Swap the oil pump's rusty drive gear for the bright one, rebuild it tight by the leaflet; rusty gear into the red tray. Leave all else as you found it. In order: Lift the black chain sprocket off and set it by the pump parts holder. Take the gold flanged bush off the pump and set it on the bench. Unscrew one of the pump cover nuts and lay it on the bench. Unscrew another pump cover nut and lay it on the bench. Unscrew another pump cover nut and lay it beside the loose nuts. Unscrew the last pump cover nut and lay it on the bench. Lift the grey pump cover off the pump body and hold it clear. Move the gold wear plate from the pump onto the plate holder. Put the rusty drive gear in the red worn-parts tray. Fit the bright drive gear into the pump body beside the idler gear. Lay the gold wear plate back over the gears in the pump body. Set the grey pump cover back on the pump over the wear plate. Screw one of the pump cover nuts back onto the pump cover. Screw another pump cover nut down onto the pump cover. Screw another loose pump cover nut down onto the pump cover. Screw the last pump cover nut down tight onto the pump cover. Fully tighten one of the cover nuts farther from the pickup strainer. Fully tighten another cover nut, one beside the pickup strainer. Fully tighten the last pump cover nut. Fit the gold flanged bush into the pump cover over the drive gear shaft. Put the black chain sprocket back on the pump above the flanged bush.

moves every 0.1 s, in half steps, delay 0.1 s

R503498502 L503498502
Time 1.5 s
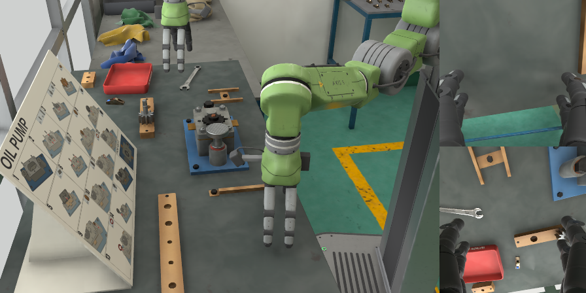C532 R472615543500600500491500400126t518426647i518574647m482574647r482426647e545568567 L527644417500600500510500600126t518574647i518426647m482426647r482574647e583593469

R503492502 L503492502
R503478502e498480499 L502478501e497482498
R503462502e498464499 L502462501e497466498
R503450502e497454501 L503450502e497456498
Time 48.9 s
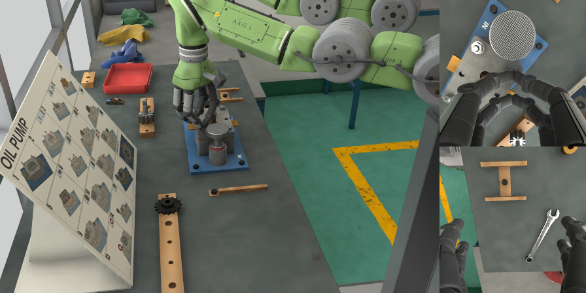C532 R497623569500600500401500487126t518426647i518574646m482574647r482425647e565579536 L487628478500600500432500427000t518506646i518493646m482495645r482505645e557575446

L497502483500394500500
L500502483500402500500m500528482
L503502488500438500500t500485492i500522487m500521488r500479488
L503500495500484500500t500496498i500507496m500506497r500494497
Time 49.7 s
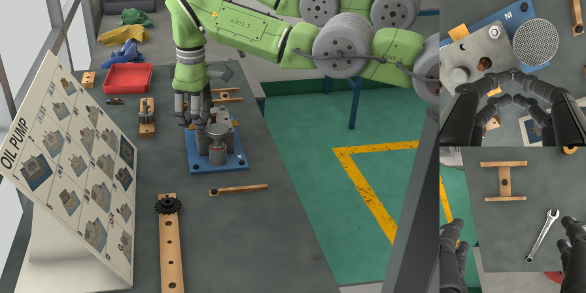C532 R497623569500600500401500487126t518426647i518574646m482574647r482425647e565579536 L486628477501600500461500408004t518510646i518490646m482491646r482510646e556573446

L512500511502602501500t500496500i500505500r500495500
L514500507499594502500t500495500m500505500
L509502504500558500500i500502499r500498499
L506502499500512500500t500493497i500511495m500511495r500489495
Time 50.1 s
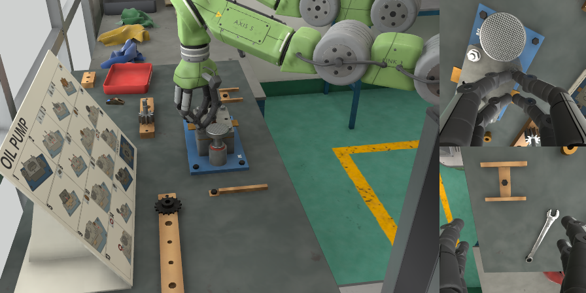C532 R497623569500600500401500487126t518426647i518574646m482574647r482425647e565579536 L488628479500600500410500456000t518507646i518492647m482493647r482507647e557577447

L497502493500458500500t500493496i500512494m500513494r500487494
L492502490500418500500t500492497i500513495m500513494r500486494
L492502487500400500500t500491496i500514494m500514493r500486493e493486496
L494502484502396501500i500515493m500515493r500485493e494492494
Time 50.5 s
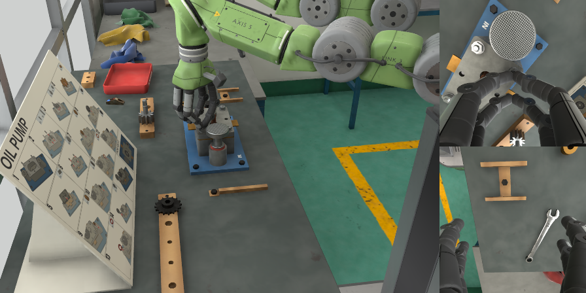C532 R497623569500600500401500487126t518426647i518574646m482574647r482425647e565579536 L487628478500600500432500426000t518506646i518493646m482494647r482505646e557575447

L498502482502396501500t500489495i500516492m500517492r500484492
L500502483500402500500
L502502487500438500500t500493496i500512494m500511494r500489494
L503502495500484500500t500500499i500502498m500501498r500499498
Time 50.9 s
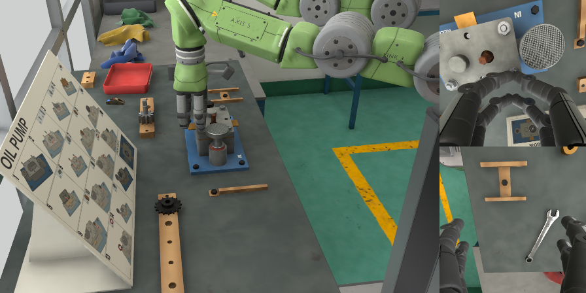C532 R497623569500600500401500487126t518426647i518574646m482574647r482425647e565579536 L485628475500600500495500400000t518506646i518493646m482494646r482505646e557572445

L505502503500538500500t500505500i500496500m500495500r500506500
L508500510500580500500t500506501i500495501m500494501r500506501
L508500513500598500500t500506501i500494501m500495501r500505501
L509500511500602500500t500499501i500501501m500502501r500498501
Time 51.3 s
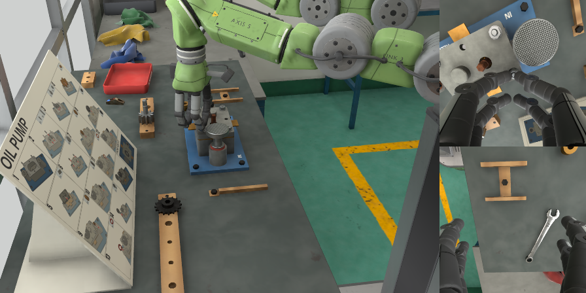C532 R497623569500600500401500487126t518426647i518574646m482574647r482425647e565579536 L486628477500600500453500412006t518511646i518489647m482489647r482510646e557574446

L512500511500604500500t500496500i500505500m500505500r500495500
L514500507500596500500t500495500m500506500
L511500502500558500500t500495500i500501500m500505500r500495500
L506502499502512501500t500495498i500509496m500508496r500493497
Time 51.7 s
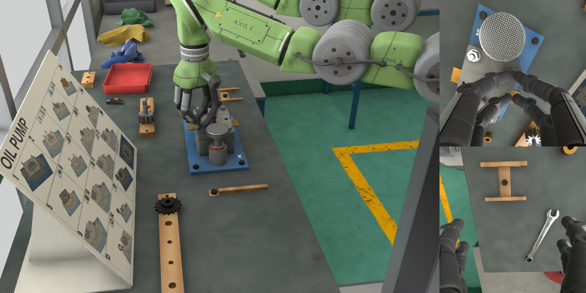C532 R497623569500600500401500487126t518426647i518574646m482574647r482425647e565579536 L488628479500600500411500455000t518508647i518491647m482493647r482507647e557576447

L497502493500458500500t500493497i500513495m500512494r500488495
L492504490500418500500t500492496i500514494m500514493r500487493
L492502487500398500500t500491496i500514494m500514493r500486493
L494502484500396500500t500490496i500515493m500515493r500485493e494490494
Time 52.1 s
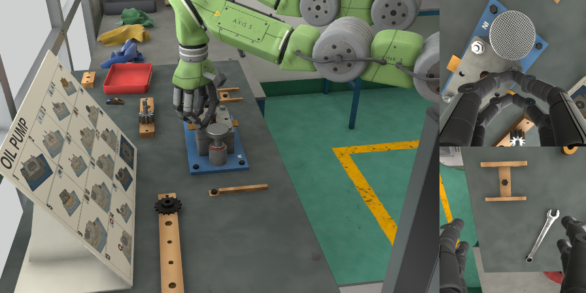C532 R497623569500600500401500487126t518426647i518574646m482574647r482425647e565579536 L487628478500600500432500427000t518506646i518493647m482494647r482506646e557575447

L498502482502396501500t500489495i500517492m500517492r500484492
L500502483502402501500
L503502488500438500500t500493496i500512494m500512494r500489494
L503502495500484500500t500500499i500502498m500501498r500499498
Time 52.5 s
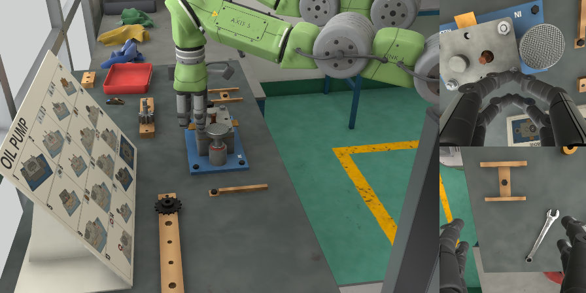C532 R497623569500600500401500487126t518426647i518574646m482574647r482425647e565579536 L485628475500600500498500400000t518506646i518493647m482495647r482505646e557572445

L505502503500538500500t500505500i500496500m500494500r500506500
L508500510500580500500t500506500i500494500m500494500
L508500513500600500500t500506501i500494501r500505501
L509500511500602500500t500499501i500502501m500503501r500498501
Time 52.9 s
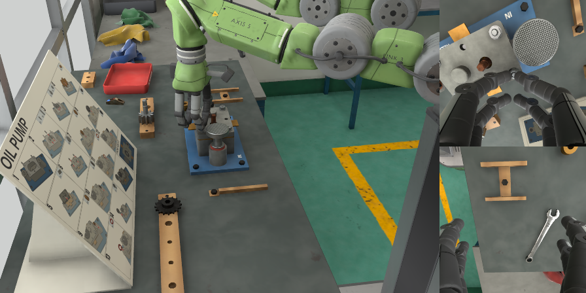C532 R497623569500600500401500487126t518426647i518574646m482574647r482425647e565579536 L486628477500600500452500412007t518511646i518489646m482489646r482511646e557574446

L513500509500602500500i500504500m500504500r500496500
L514500507500596500500t500501500i500506500m500505500r500495500
L511502505500560500500t500499499i500503499m500502499r500498499
L504502501500522500500t500493497i500511496m500510496r500491496
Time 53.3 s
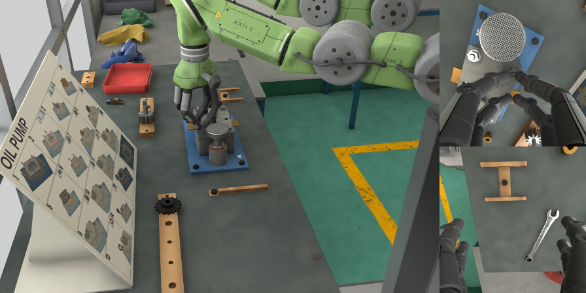C532 R497623569500600500401500487126t518426647i518574646m482574647r482425647e565579536 L488628479500600500411500455004t518511647i518491647m482493647r482508647e557576447

L502502497i500509496m500509496
Lt500493498i500509496m500509496
Lt500494498i500510496m500509496r500491496
L502502497502496501500i500511495m500511495r500489495
L501502496502488501500t500493497i500513494m500512494r500488494
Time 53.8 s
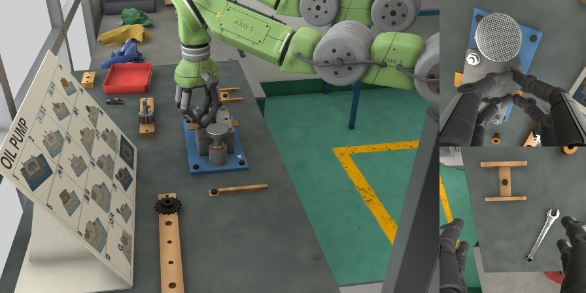C532 R497623569500600500401500487126t518426647i518574646m482574647r482425647e565579536 L488628479500600500409500458000t518507646i518493646m482495646r482506646e557577447

L496502492500454500500t500492496i500514493m500513493r500487493
L493502488500418500500t500491496i500515493m500514493r500486493
L493502486500400500500t501490495i500516491m500515492r500485492
L494502484500396500500i500517491m500516492r500484492
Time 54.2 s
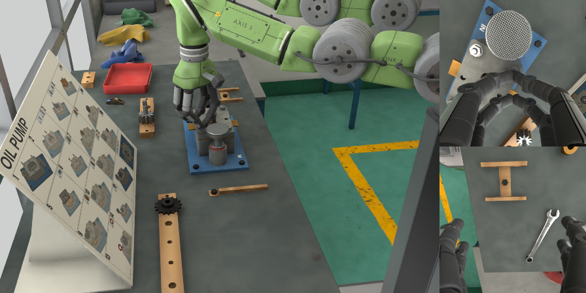C532 R497623569500600500401500487126t518426647i518574646m482574647r482425647e565579536 L487628478500600500433500426000t518507646i518493646m482495646r482506646e557574446

L498502482500396500500t501489494i500519490m500518491r500482491e496490495
L501502481500402500500t500488494
L503500488500438500500t500492496i500513493m500512494r500488494
L505500496500486500500t500500499i500503497m500501498r500498498
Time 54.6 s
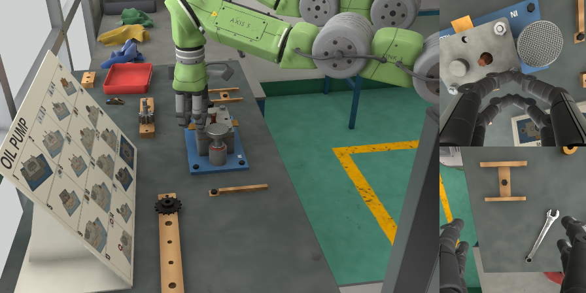C532 R497623569500600500401500487126t518426647i518574646m482574647r482425647e565579536 L485628475500600500496500400000t518507646i518493646m482495646r482506646e557572445

L507500504500540500500t501505501i500496500m500494501r500505501
L508500510500580500500t501506501i500495501m500493501r500506501
L509498511500598500500t501506502i500495501
L510498510500602500500t500500502i500501501m500502501r500498501
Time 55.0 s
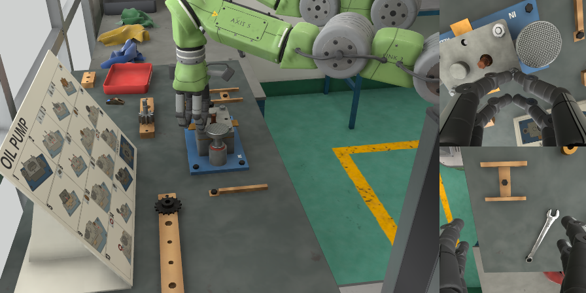C532 R497623569500600500401500487126t518426647i518574646m482574647r482425647e565579536 L486628477500600500461500408004t519510646i518490646m482490646r482510646e557574446

L510500510502602501500t500496500i500504500m500505500r500496500
L512502508502594501500t500494500r500495500
L509502504500558500500t500500499i500505500m500505500r500495500
L506502499500512500500t500495498i500507497m500507497r500494497
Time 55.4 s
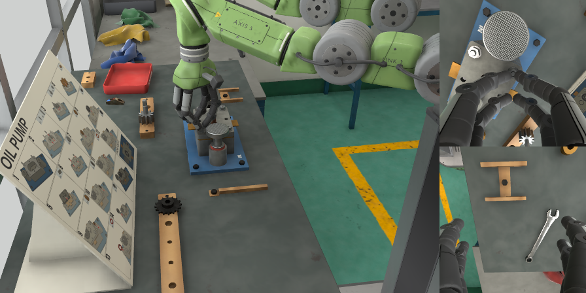C532 R497623569500600500401500487126t518426647i518574646m482574647r482425647e565579536 L487628479500600500414500449002t519509647i518491647m482493647r482508647e557577446

L497502493500458500500t500487493i500519490m500519490r500482490
L491502489500418500500t500479489i500529482m500529481r500472482
L490502486500400500500t500478488i500530481m500531480r500470481
L494502484500396500500e494488494
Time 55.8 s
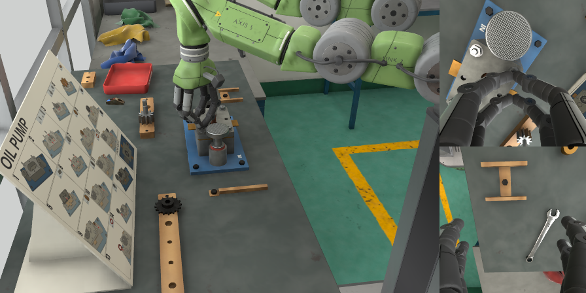C532 R497623569500600500401500487126t518426647i518574646m482574647r482425647e565579536 L487628478500600500426500433000t519507646i518493646m482495646r482505646e557575446

L498502482500394500500
L500502483500402500500m500529481
L503502488500440500500t500485492i500523487m500521487r500478488
L505500496500486500500t500496497i500508495m500506496r500494496
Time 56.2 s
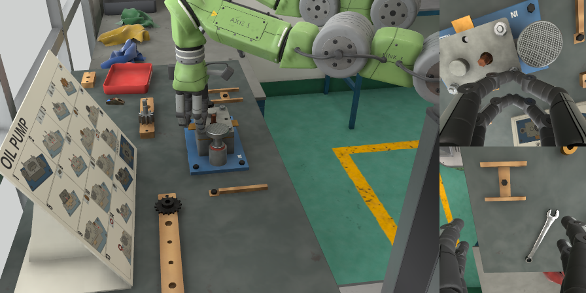C532 R497623569500600500401500487126t518426647i518574646m482574647r482425647e565579536 L485628475500600500496500400000t519506646i518493646m482496646r482505645e556571445

L507500504500538500500t500505500i500496500m500494500r500505500
L508500510500580500500t500506501i500495501m500493501r500507501
L509498511500600500500t500506501i500494501
L510498510500602500500t500501501i500501501m500501501r500499501
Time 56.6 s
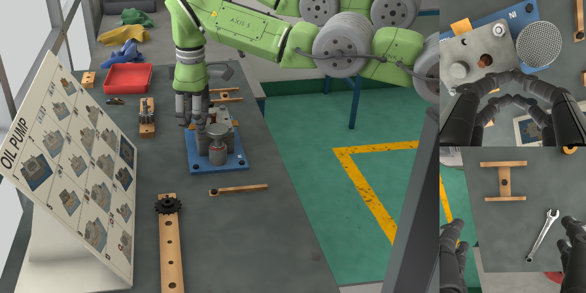C532 R497623569500600500401500487126t518426647i518574646m482574647r482425647e565579536 L486628477500600500461500408004t519510646i518490646m482490646r482510646e557573446

L512500511502602501500t500496500i500504500m500504500
L513502509502594501500m500505500r500495500
L509502504500558500500t500496500i500501500m500505500r500495500
L504502498500512500500t500496500r500496500
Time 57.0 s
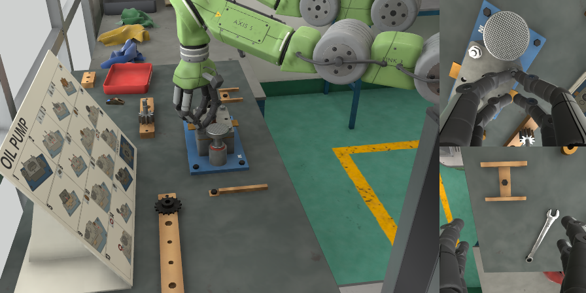C532 R497623569500600500401500487126t518426647i518574646m482574647r482425647e565579536 L488628479500600500411500454001t519508646i518491647m482493647r482508647e557577447

L497502493500458500500t500496499i500508497m500507497r500493497
L493502488500418500500t500488494i500521490m500519490r500481490
L493502486500400500500t500481489i500531482m500530481r500471481e493488496
L494502484500396500500t500479487i500533480m500531479r500469480e494492494
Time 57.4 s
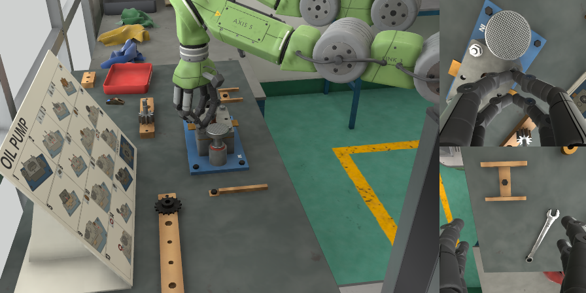C532 R497623569500600500401500487126t518426647i518574646m482574647r482425647e565579536 L487627478500600500426500433000t519506646i518492646m482494647r482506646e557575446

L498502482500394500500i500532480
L501502481500400500500m500530480r500470481
L503502488500438500500t499485491i500524486m500522487r500478487
L506502494500486500500t499496497i500508495m500506496r500494496
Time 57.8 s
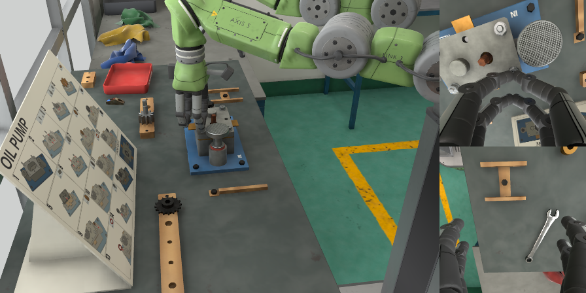C532 R497623569500600500401500487126t518426647i518574646m482574647r482425647e565579536 L485627475500600500490500401000t519506646i518493646m482496646r482505646e556572445

L507500504500538500500t499504500i500496500m500494500r500505500
L508500510500578500500t500506501i500494501m500493501r500506501
L509500511500598500500i500494501m500494501
L510500510500602500500t500500501i500501501m500502501r500499501
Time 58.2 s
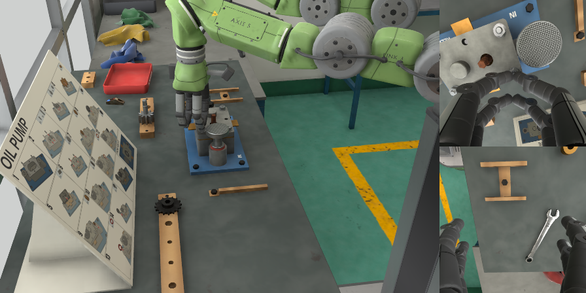C532 R497623569500600500401500487126t518426647i518574646m482574647r482425647e565579536 L486628477500600500461500408004t518510646i518490646m482490646r482509646e557574446

L512500511500602500500t500496500i500505500r500496500
L512500508500596500500t500495500m500505500r500495500
L509502504500560500500t500495500i500501500m500505500r500495500
L507502500500522500500t500496498i500508497m500507497r500494497
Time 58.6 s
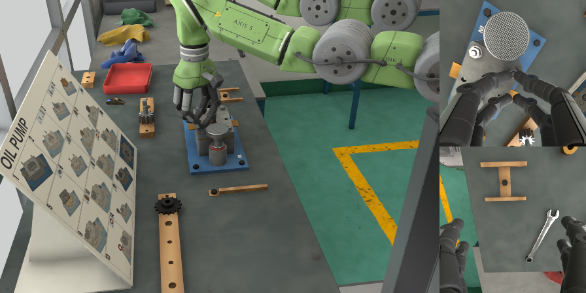C532 R497623569500600500401500487126t518426647i518574646m482574647r482425647e565579536 L488627479500600500411500455000t519507647i518491647m482493647r482507647e557577447

Lt500488494i500521490m500520490r500481490
Lt500481489i500531482m500530481r500471482
Lt500478487i500533479m500532479r500469480
hold
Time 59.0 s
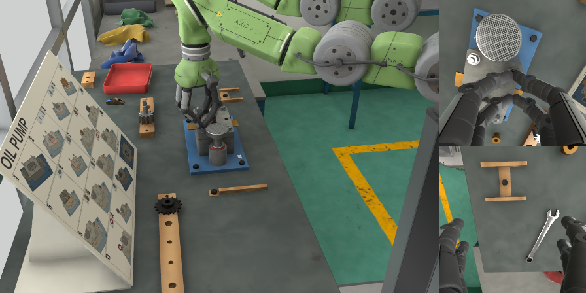C532 R497623569500600500401500487126t518426647i518574646m482574647r482425647e565579536 L488627479500600500409500459000t519506646i518493647m482495646r482505646e557577447

L501502496500488500500
L496502492500452500500
L492502487500416500500
L491502484500400500500
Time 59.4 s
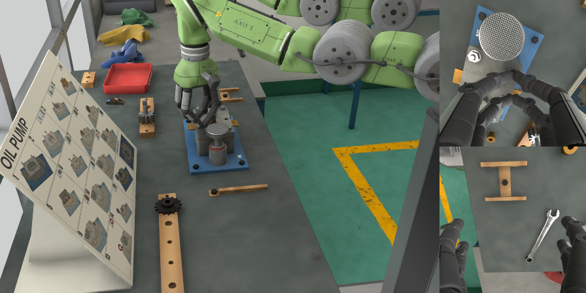C532 R497623569500600500401500487126t518426647i518574646m482574647r482425647e565579536 L488627479500600500415500447000t519506646i518493647m482496646r482505646e557576447

L494502484500396500500
L498502482500394500500e500494493
Re497504501 L501502481500402500500t500478488i500532480m500530481r500470481e501494491
L503502488500438500500t500484491i500524486m500522486r500478487
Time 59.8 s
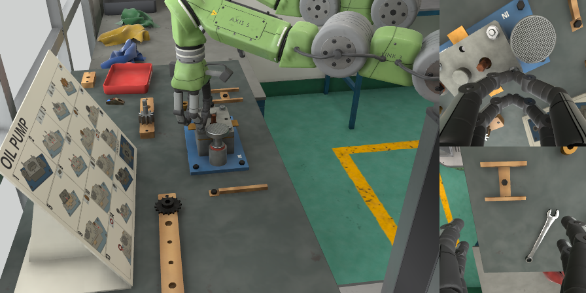C532 R497623569500600500401500487126t518426647i518574646m482574647r482425647e565579536 L485627476500600500482500402000t519506646i518493647m482496646r482505646e556572445

L505502496500486500500t500496497i500508495m500506496r500494496
L507502504500540500500t500505500i500496499m500494500r500505500
L508500510499580502500t500506500i500494500m500493500r500507500
L509500511499598502500t500506501i500493501m500494501r500506501
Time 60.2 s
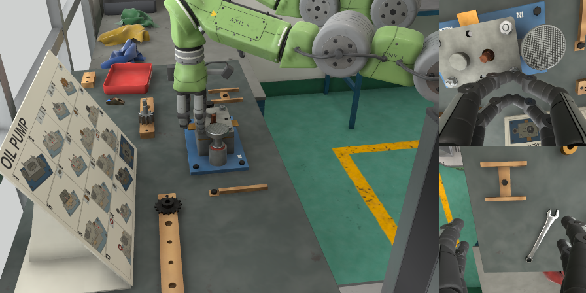C532 R497623569500600500401500487126t518426647i518574646m482574647r482425647e565580536 L485628476500600500478500402000t519508645i518492645m482493646r482507646e556573446

L512500511500602500500t500500501i500501501m500502501r500499501
L513500509500602500500t500496501
L513500506500594500500t500501500m500505500
L509500504500558500500i500501500m500505500r500495500
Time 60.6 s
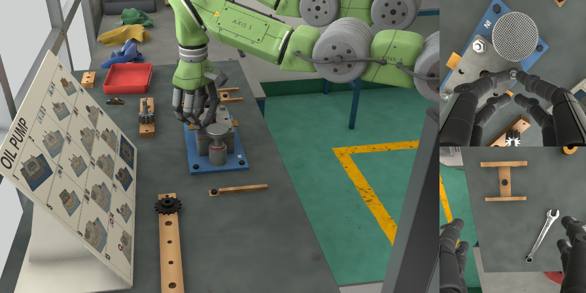C532 R497623569500600500401500487126t518426647i518574646m482574647r482425647e565580536 L487628478500600500423500436004t519510647i518490647m482491647r482509647e557576446

L504502501500512500500t500494498i500508497m500508497r500493497
L497500493500460500500t500490497i500511495m500511495r500489495
L492500490502418501500t500491498i500509497m500508496r500492496
L490502486502400501500t500495498i500509496m500509495r500492496
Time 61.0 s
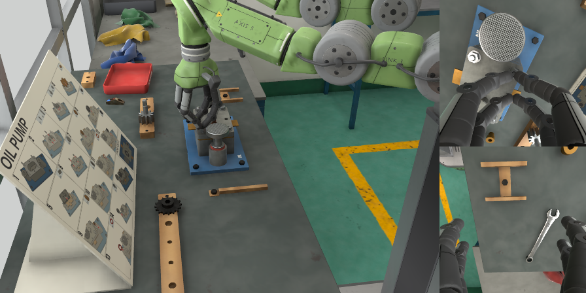C532 R497623569500600500401500487126t518426647i518574646m482574647r482425647e565580536 L487628478500600500420500440000t519507646i518493646m482495647r482506646e557575446

L494502484500396500500t500494498i500510496m500510495r500490496
L497502483500396500500t500493497i500511495m500511494r500489495
L500502483500404500500i500512494m500511494r500489494e497494493
L501500488500440500500t500496498i500508496m500507496r500493496e499500494
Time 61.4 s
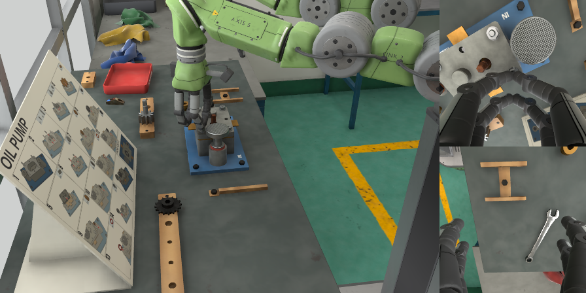C532 R497623569500600500401500487126t518426647i518574646m482574647r482425647e565580536 L486628476500600500473500404000t518507646i518493646m482495646r482506646e557572446

L503500495500486500500t500501500i500501499m500499499r500500499e498502499
L505500503502540501500t500505501i500496501m500494501r500505501
L508500510502580501500i500495501m500494501r500505501
L508500513500598500500t500506501i500494501
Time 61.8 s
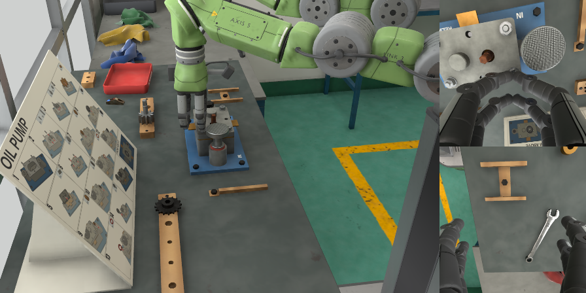C532 R497623569500600500401500487126t518426647i518574646m482574647r482425647e565580536 L485628475500600500487500401000t519507646i518492646m482493646r482508646e557572445

L509500511500602500500t500499501i500502500m500503500r500498500
L512500511500604500500t500496500i500505500m500505500r500495500
L514500507500596500500
L509500504500558500500t500495500i500500499m500504500r500495500
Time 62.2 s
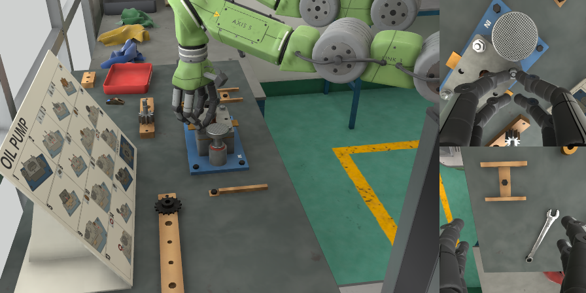C532 R497623569500600500401500487126t518426647i518574646m482574647r482425647e565580536 L487628478500600500423500436004t519510647i518490647m482492647r482509646e557576446

L504502498500512500500t500495498i500508497m500507497r500493497
L497502493500458500500t500487494i500520490m500520490r500481490
L492502490500418500500t500480488i500531482m500530481r500471481
L492502487500400500500t500478487i500532480m500531479r500470480
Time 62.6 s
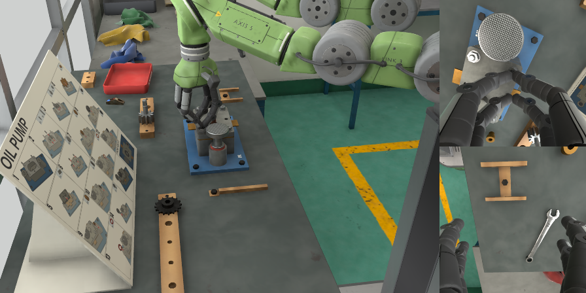C532 R497623569500600500401500487126t518426647i518574646m482574647r482425647e565580536 L487627479500600500415500447000t519506646i518492646m482494647r482506646e557576447

L494502484502394501500m500530480
L498502482502394501500
L501502484500402500500t499479488i500531481r500471482
L502502489500438500500t500485491i500524486m500522487r500478487
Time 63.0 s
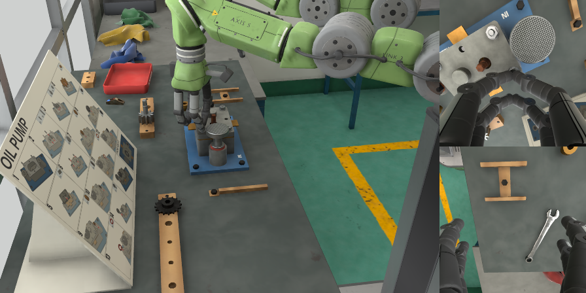C532 R497623569500600500401500487126t518426647i518574646m482574647r482425647e565580536 L485627476500600500473500404000t519506646i518493646m482495646r482505646e557572445

L505502496500484500500t500497497i500508495m500506496r500494496
L507500504500538500500t500505500i500497500m500494500r500505500
Re497498501 L508500510500580500500t500506501i500495501m500493501r500507501e496520507
L509500511500598500500t500507501i500494501m500494501
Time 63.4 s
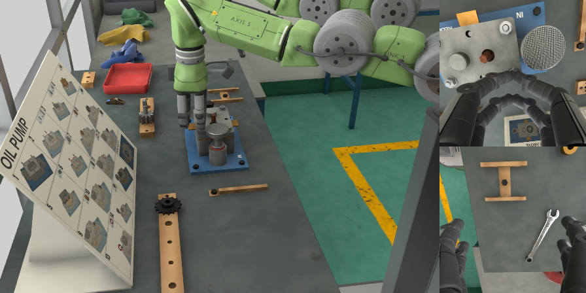C532 R497623569500600500401500487126t518426647i518574646m482574647r482425647e565580536 L485627475500600500487500401000t519507645i518493646m482494646r482506645e557571445

L510500510500602500500t500500501i500501501m500502501r500499501
L512500511500602500500t500497500i500505500r500496500
L512500508500594500500t500496500i500505500m500505500r500495500
L509500504500560500500t500495500i500500499m500505500r500495500
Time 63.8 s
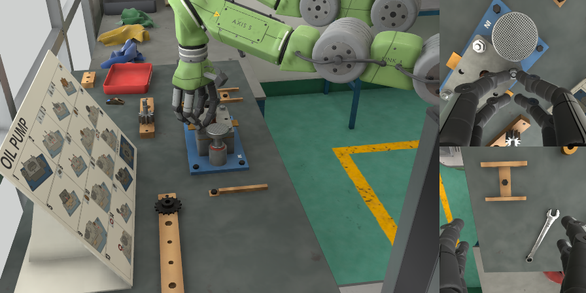C532 R497623569500600500401500487126t518426647i518574646m482574647r482425647e565579536 L487628478500600500418500443002t519509646i518491647m482492647r482508646e557576447

L506502499500524500500t500496500
L504502498t500497499i500508497m500507497r500494497
Lt500490494i500521491m500519489r500481490
Lt500482490i500531483m500530481r500471482
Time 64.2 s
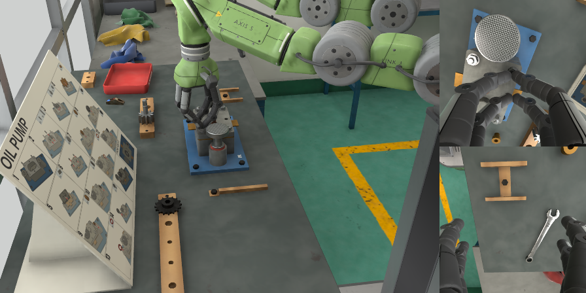C532 R497623569500600500401500487126t518426647i518574646m482574647r482425647e565579536 L488627479500600500409500459000t519506646i518492646m482494647r482506647e557577447

L502502497502496501500t500479488i500533480m500532479r500469480
L501502496502486501500m500531480
L496502492500452500500
L492502490500418500500
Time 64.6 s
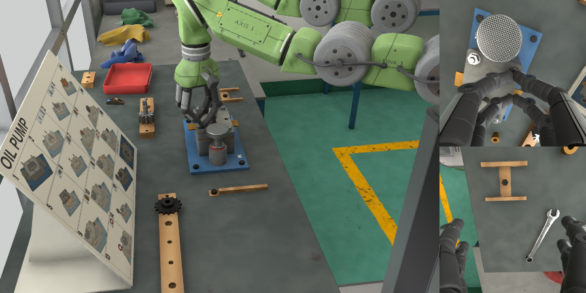C532 R497623569500600500401500487126t518426647i518574646m482574647r482425647e565579536 L488627479500600500412500452000t519506646i518493646m482496646r482505646e557576447

L492502487500400500500
L494502484500396500500
L498502482500394500500
L500502483500402500500t500479488
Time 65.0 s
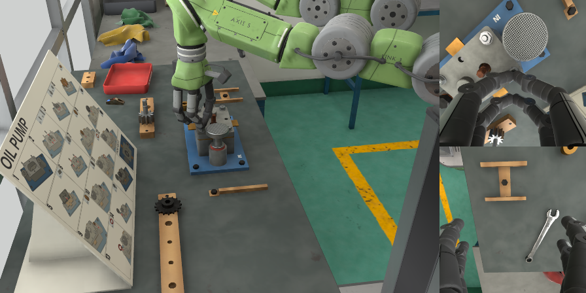C532 R497623569500600500401500487126t518426647i518574646m482574647r482425647e565579536 L486627476500600500464500407000t519506646i518493646m482496646r482505646e556572446

L503502488500438500500t500485492i500524487m500522487r500478487
L503502495500486500500t500496497i500508495m500506496r500493496
L505500503500538500500t500504500i500496500m500494500r500505500
L508500510500578500500t500506500i500494500m500493500r500506500
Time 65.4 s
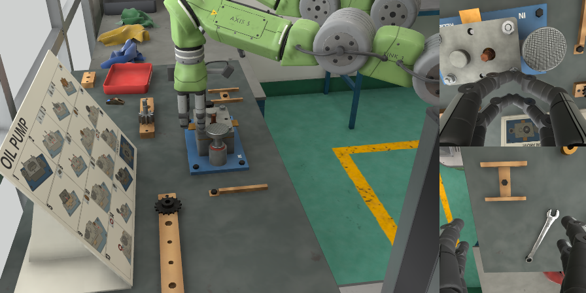C532 R497623569500600500401500487126t518426647i518574646m482574647r482425647e565579536 L485627475500600500497500400000t519507646i518493646m482495646r482506646e556570445

L509500511502598501500i500494501r500506501
L511500512502604501500t500499501i500501501m500502501r500498501
L513500509499602502500
L514500507499594502500i500505500r500495500
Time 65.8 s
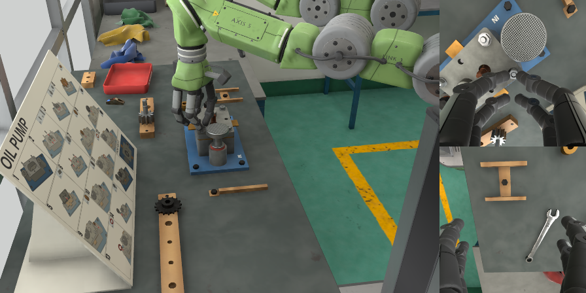C532 R497623569500600500401500487126t518426647i518574646m482574647r482425647e565579536 L487628478500600500430500429006t519511646i518489647m482490647r482510647e557575446

L509502504500558500500t500495500i500501500m500505500r500495500
L503502499500512500500t500496498i500508497m500507497r500493497
Re497498501 L496502495500458500500t500487494i500520490m500519490r500481490e493504500
L492502490501418498500t500481489i500531482m500530481r500470481
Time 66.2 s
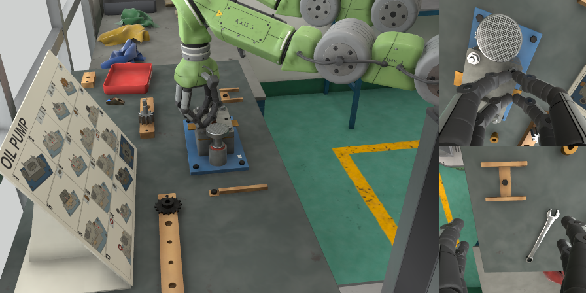C532 R497623569500600500401500487126t518426647i518574646m482574647r482425647e565579536 L488627479500600500412499452000t519506646i518492647m482494647r482506647e557576447

L493502486503400499500t500478487i500532480m500532479r500468479
L494502484502396501500m500531480r500469480
L498502482500394500500
L500502483500400500500t499479488
